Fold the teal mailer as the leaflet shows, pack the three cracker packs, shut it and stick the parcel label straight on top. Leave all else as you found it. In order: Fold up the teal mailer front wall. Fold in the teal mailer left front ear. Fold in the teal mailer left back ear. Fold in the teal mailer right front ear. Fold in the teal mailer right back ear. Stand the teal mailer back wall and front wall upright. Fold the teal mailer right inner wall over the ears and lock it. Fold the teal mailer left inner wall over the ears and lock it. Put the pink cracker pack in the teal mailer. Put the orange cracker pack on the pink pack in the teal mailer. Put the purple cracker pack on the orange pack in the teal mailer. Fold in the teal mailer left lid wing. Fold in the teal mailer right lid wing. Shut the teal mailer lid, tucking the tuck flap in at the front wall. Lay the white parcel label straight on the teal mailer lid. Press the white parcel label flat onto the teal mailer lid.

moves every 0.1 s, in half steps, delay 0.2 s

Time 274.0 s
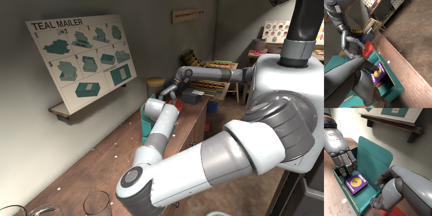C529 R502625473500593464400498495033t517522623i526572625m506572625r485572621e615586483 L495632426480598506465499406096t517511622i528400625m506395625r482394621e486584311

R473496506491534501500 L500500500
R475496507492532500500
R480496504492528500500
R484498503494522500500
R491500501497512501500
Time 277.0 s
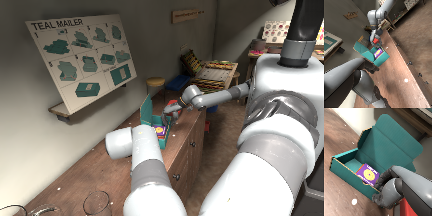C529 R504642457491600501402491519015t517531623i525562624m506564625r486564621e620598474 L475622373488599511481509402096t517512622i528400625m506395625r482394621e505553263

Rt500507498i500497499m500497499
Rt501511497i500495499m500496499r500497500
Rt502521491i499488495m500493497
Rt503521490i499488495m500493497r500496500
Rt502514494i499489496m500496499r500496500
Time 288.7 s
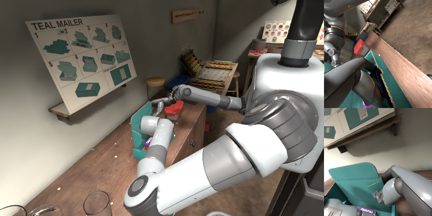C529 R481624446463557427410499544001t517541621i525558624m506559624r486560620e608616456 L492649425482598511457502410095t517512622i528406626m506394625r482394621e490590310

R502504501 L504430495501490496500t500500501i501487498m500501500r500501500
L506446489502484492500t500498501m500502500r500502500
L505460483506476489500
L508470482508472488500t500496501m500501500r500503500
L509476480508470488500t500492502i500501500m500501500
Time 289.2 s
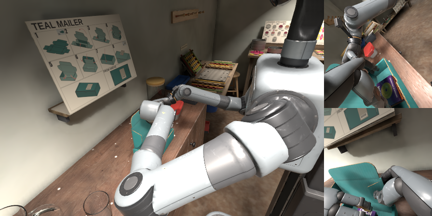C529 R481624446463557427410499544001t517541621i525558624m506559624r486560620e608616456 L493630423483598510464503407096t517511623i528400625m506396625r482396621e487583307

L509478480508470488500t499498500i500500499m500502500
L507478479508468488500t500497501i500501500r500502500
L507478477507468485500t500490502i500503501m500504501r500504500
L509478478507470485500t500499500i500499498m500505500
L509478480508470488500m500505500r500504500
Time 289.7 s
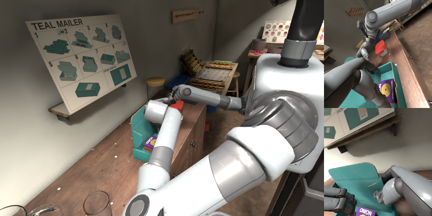C529 R481624446463557427410499544001t517541621i525558624m506559624r486559620e608616456 L495622417493599514496514401087t517505624i528404627m506398625r483399621e491587297

L508478482507468490500t500503498
R500504500 L505476485507468490500t500499499i500502499m500504500r500504500
Rm500492496r500497499 L502472492507468490500m500503500
L501468503505468491500t500498500i500502500m500501500r500504500
L500464513504468493500t500492501i500505501m500502500
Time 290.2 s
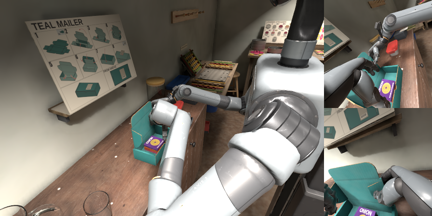C529 R481624446463557427410499544001t517541621i525558624m506559624r486559620e608616456 L497615412499598520524520405081t517502624i528404625m506404625r483404621e497592290

L497462516504468495500t500499500i500503500m500502500
L496462518504466495500t500497500i500503500m500501500r500502500
L496462518506466495500t500490500i500506500m500504500r500504500
L496460518505466497500t500498500i500503500m500505500
L496462518503468497500t500498500i500503500m500505500r500504500
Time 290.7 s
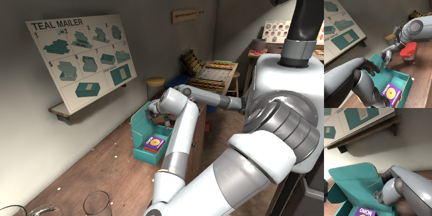C529 R481624446463558427410499544001t517541621i525558624m506559623r486559620e608616456 L496604415500597526557521421072t517497624i528410625m506407625r483409621e498598298

L496462518504468495500m500501500
L497466516504472495500t500492500i500505500m500501500r500503500
L498472514503476497500t500498499i500502500m500503500
L497482510503484499500t500495500i500504500
L499492504t501486498i499509499m500508499
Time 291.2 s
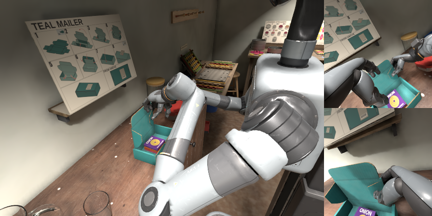C529 R481624446463557427410499544001t517541621i525558624m506559623r486559620e608616456 L495594419497596529578521441060t517490624i527416625m506412625r484414621e496600313

Lt500502500i500499500m500501500
L500500500
hold
hold
R505506497504500508500
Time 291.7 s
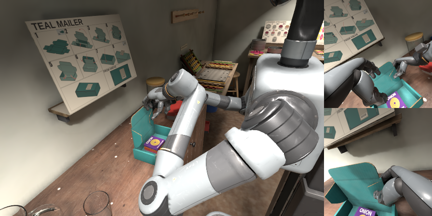C529 R481624446463557427410499544001t517541621i525558624m506559623r486559620e608616456 L495593420496595530581521445056t517489624i527417625m506416625r484415621e496600317

R512510495509500519500 Lt500502500i500498500m500498500r500499500
R517512493513500525500 L497498503496498499500
R518516491514500528500 L494498506495494496500t500503500i500497500m500497500r500498500
R518518491514500530500 L488498511494494494500t500503500i500497500m500497500r500497500
R518520491514498530500 L485500514492494493500t500503500r500497500
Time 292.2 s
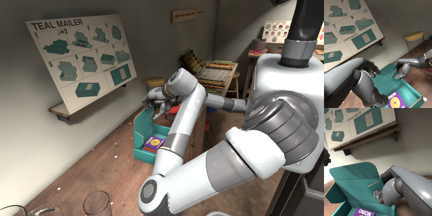C529 R483624445455556431412483544001t517541621i525559624m506559623r486559620e613617453 L495592420496596528582519446062t517492624i527414625m506414625r484414621e496599317

R518522491514498530500 L485498514492492493500t500504500i500496500m500496500r500496500
R516522490514500530500 L483496514492492493500i500497500m500497500
R515526492514500530500t502521490i499482492e527484513 L483498514492492493500t500505500i500495500m500496500r500495500
R515528492514500528500 L483498514490492493500t500503500i500497500r500497500
R513530493514500528500 L483498514490492491500t500505500i500495500m500495500r500495500
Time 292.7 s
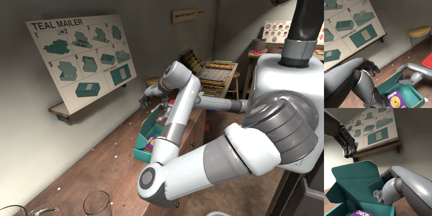C529 R487626444439549438422452540000t518542621i525560625m506559623r486558620e623616452 L491592423501598521586510450071t517497624i528409625m506409625r483409621e494597325

R510530495514500528500 L483498515492492493500i500497500m500497500
R508528496513500525500t503522489i499483493m500492497 L483500515492492493500t500505500i500495500m500495500r500495500
R505526497510500520500 L481498515492492491500i500497500
R500522500507500513500 L481498515492492491500t500505500i500496500m500495500r500496500
L483500514492492493500r500497500
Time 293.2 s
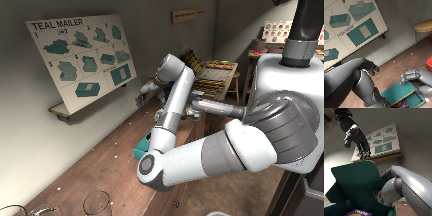C529 R491629442427538443438428532000t518543621i525560624m506559624r486558620e624621438 L488592426507599512590499457085t517504624i528402625m506403625r483403621e493594333

L488500511491494495500t500503500i500497500m500496500r500496500
L489500509493496496500
hold
hold
hold
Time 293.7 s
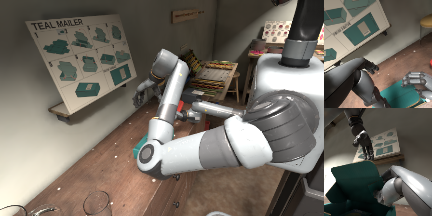C529 R491630442425536444441425530000t518543621i525560624m506559624r486559620e622623433 L485591429512599506592492462094t516508623i529398625m506398625r482398621e493591340

hold
L495502503
L492504504
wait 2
L496502501
hold
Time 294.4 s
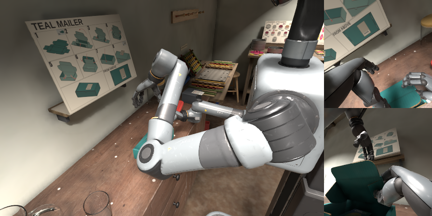C529 R491630442425536444441425530000t518543621i525560624m506559624r486559620e622623433 L485591429511599506592492462094t516508623i529398625m506397625r482397621e493590340

hold
L496512505496500492500t500501500e492490498
L496528507491500482500e488480498
L494540511487502475500i500499500m500499500r500499500e487478502
L494546513484504472500e487476507
L494548513482504469500t501501500i500498500m500498500r500498500e490476512
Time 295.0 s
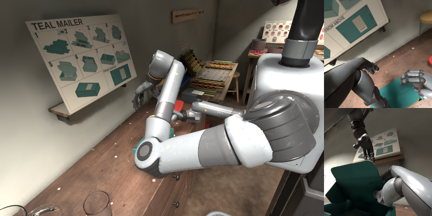C529 R491630442425536444441425530000t518543621i525560624m506559624r486559620e622623433 L485595430520598501591482462096t516510623i529398625m506397625r482397621e491588340

L494548513482502469500i500499500m500499500r500499500e491474514
L494548511484502470500t500502499i500498499m500498499r500498500e493474517
L496548511484504470500t500501500i500499500m500499500r500499500e496474520
L496548513484504470500t500502499i500498499m500498500r500499500e499474525
L496550513484502470500t500498501i500502501m500502501r500503500e501476530
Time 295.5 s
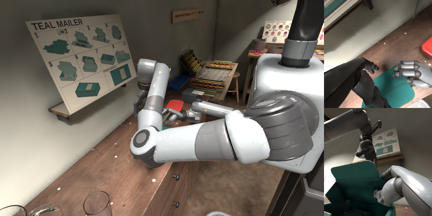C529 R491630442425536444441425530000t518543621i525560624m506559624r486559620e622623433 L486607432543589485581454464096t517510623i529397624m506396625r482395621e489582343

L500548508486502472500t500501500i500499500m500499500r500499500e506484529
L505544504488502477500
L513538498492500485500i500498499
L517532493496500492500
L513522493499500497500
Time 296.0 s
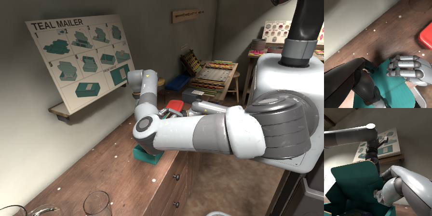C529 R491630442425536444441425530000t518543621i525560624m506559624r486559620e622623433 L487619434564571471565430470096t517512622i529396624m506394625r482394621e490577351

L508514496499500497500
hold
L503512499
Lm500499501
L508516496501500503500
L513522493505500512500t500499500i500497499m500500501r500501500
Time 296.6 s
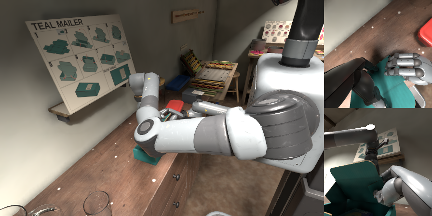C529 R491630442425536444441425530001t518542621i525560624m506559624r486559620e623623433 L490622433565570470564429471096t517512622i529398625m506394624r482393621e490579350

L516528490508500521500
L516534490511500526500t500499500i500499500m500501501
Rt503524488i499486494r500496499 L513534493512500523500t500495502m500502501r500502500
Ri499489495 L508532494509500518500t499487504i500503501m500503501r500505500
L506528495506502514500t499483505i500505502m500503501
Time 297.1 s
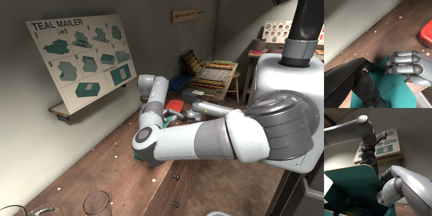C529 R492631442426536444441425530001t517540622i524557623m506559624r486560621e623623433 L491625433551583476576444466096t517514621i529397625m506396624r482394621e489582344

Rt506526488i499492497m500493497r501494498 L504526495505502510500t499483504r500505500
L503526497504500508500t500476503i499509502m500505501
Rt508529486i500494498 L503524497502500507500t500467502i499513502m500507501
R496490501t508529486i500496498m500494497 Lt501470502i499512502
Ri500497499r501492497 L505518497500502500500t502478500i500509501
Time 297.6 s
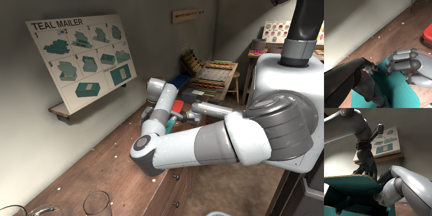C529 R491633442426537444440426530002t514537622i524553622m506558624r486562622e622623433 L491628433537592484583460462089t516506624i528402626m506400624r483401621e489585339

Rt509530486 L508518496t502489500i500505501
Rt510531486i500499500 Lt501495500i500502500m500501500
Lt501502500i500500499m500499500
Lt501503500i500499499
Rt511531485m500496498 L505514497496498492500t501505499i500498499
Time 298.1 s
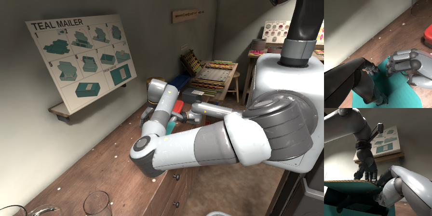C529 R491633442426537444440426530002t513535623i524551622m506557623r486562622e622623433 L491628433535592484584462461070t516491626i528407627m506404625r483401621e489585339

Rt511532485 L503510497493496481500t501508499i500497499m500498500
Rt511533484 L499506497489494474500t501513499i501494499m500495500r500498500
L496504499487492469500t501510499i500496499m500498500r500501500
Ri500496499 L499506497486492470500t501512498i501494500m500493501r500496500
Rt509529485i499494497m500493497 L504508495490494478500t501507498m500496501r500499500
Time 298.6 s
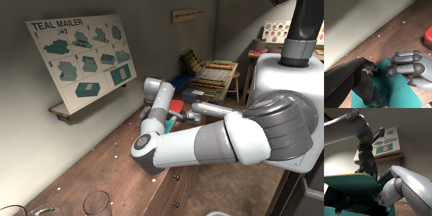C529 R491632442426537444440425530002t516537622i524554623m506558623r486561621e622623433 L490627433545588482580452465079t516499625i528404625m506404624r483401621e489584341

Ri499492497 L508508494494496486500t501510497i501493499m500491501r499494500
Rt508527486 L511510493495498490500t500501500i500497499m500493502r500500499
L511512493t500503499i501495498m500488502r500495500
L511512493i500497499
Lm500488501
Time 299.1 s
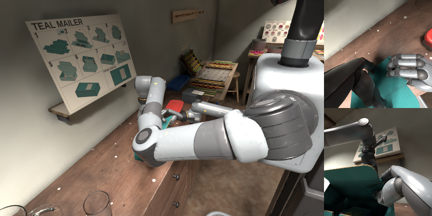C529 R491631442426536444441425530001t517540622i524557624m506559624r486561621e622623433 L489625434557579479574439472096t517512622i529396624m506399623r482397621e490583345

Li500498499m500489500r500499500
L509524492499500497500m500489499e499506489
L514532490502500507500m500488499
L518538489504500514500m500488498
L518540489507500519500
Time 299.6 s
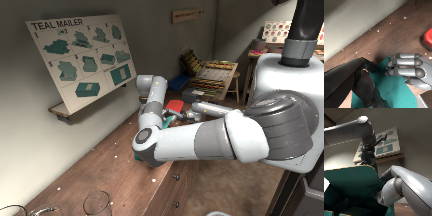C529 R491631442426536444441425530001t517540622i524557624m506559624r486561621e622623433 L490624433555581479576441471096t517513622i529394623m506395625r482393621e489582344

L518538489508500521500t500498501m500498500
R494496500i500495498m500494497 L518536489507500523500t500496501m500502501
Ri500497499 L516534490507500523500t500495502m500504502
Rt510531485i500499500m500495498 L516532490506500521500t499494502m500506502
Rr501492496 L513528492503502511500m500507502
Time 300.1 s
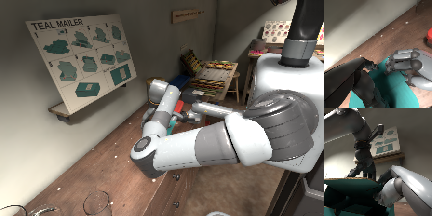C529 R491632442426537444440425530002t516537623i524553623m506558623r486561621e622623433 L492629432537592487586461468096t517516621i529394623m506383623r482393621e489586338

Lm500510502
Lt499495501m500510502
Rt511532484r500493497 L508522496499500497500i500501500m500512502
Li500502500m500514502
Lt499495502i500503501m500515502
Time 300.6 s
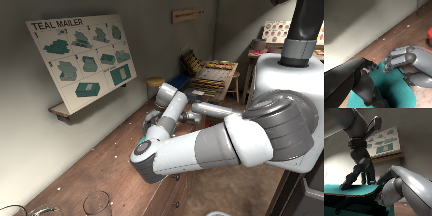C529 R491633442426537444440425530003t516536623i524553623m506557623r486562621e622623433 L493631432524597492591475466096t517514621i529393623m506384623r482393621e489587336

R497490501 Lt500494502i500504501m500516502
Lt500493502i499506502m500516502
R496490501 Lt500492502i499507502m500516502
Li499508502m500516502
Rm500496498 Lt500491503i499510503m500516503
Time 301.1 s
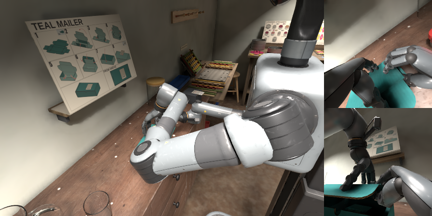C529 R491633442426537444440425530003t517536623i524554623m506558624r486561621e622623433 L493631432523597493591476466096t516514621i529395623m506389623r482393621e489587336

Rt510532484 Li499511503m500516503
Ri500499500 Lt501490502i499512503m500516503
L511522493t501490502i499512503m500516503
Rt510532483i500499499m500495498 Lm500516503
Rt510532483i500497499
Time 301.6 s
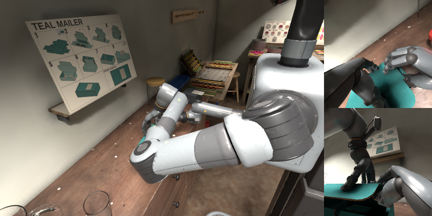C529 R491632442426537444440425530003t517537623i524554623m506558624r486561621e622623433 L493631432523597493591476466096t516513622i529397624m506391624r482393621e489587336

hold
Rt509531484
Lt500495501
Lt500497500
Lt500498500m500512503
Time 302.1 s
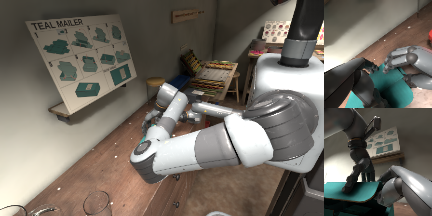C529 R491632442426537444441425530002t518538622i524555624m506559624r486562621e622623433 L493631432522597493591477466096t517510622i529399625m506394625r482393621e489587336

Rt509531483
hold
hold
Rt508530484 Lm500511502
Lt500494501i499513502m500514501r500504500
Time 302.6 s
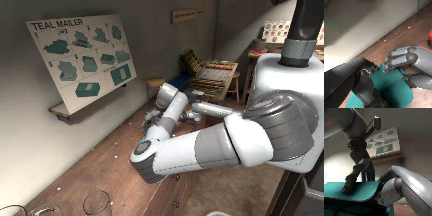C529 R491632442426537444441425530002t518538622i524556624m506559624r486562621e622623433 L493630432521597493591478466096t517511622i529399625m506395625r482393621e489587336

R494492500497502495500 L509524492t500496501i499512502m500513501r500502500
R492490500496502492500 L506522494495498490500t500494502i499514503m500516501r500503500
R491490501494500492500 L504520495m500515501
R491490503494502492500 L501518496496498492500t500491503i499514503m500516500r500504500
R491488503495502490500 L499520496497498495500t500490503m500516500
R491490503495502490500e508486540 L501520496499498497500t500491503i500504501m500507500r500502500
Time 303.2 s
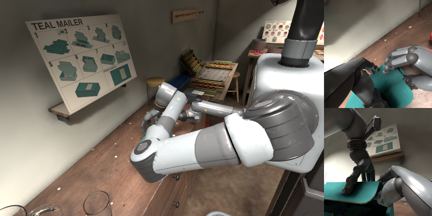C529 R491631442428539443437429531002t518538622i524556624m506559624r486561621e623622436 L492630432523597493591476467094t517512622i528403626m506399625r482397621e489587336

L501522496498498499500t501494502i500499499m500502500r500503500
R493494502t508531483m500494497 L501522496497500501500t501496501i500497498r500504500
L497522495497500501500t501498501i500497498r500505500
R496496501 L495520496497500501500i500499498m500504500r500505500
Rt508530484i500495498m500493497 L494520498t500491503i500499500m500501500
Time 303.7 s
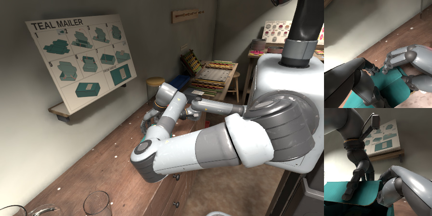C529 R490630442429542443434432532002t518539622i524556624m506559624r486562621e625620442 L491630433520598494592479467090t516511622i528405627m506404625r483402621e489587336

Ri500494497 L494516498498498499500t500486504i500498500
L494514498500498500500
Rm500492497 L492514500499500502500t502488503
R499498502 Li500501500m500503500
L494512500
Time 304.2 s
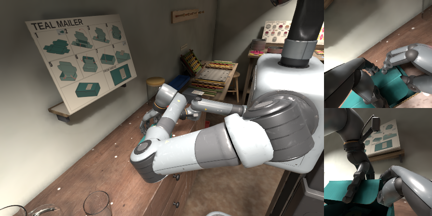C529 R490630442429541443434432533002t519541621i524558624m506560624r486562621e624620442 L490631433518598495593481468091t515510622i528403626m506403624r483406621e489587336

L496512501500498500500
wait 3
Rt506528485i499492498r500493497
Lt503493502i500497499
hold
hold
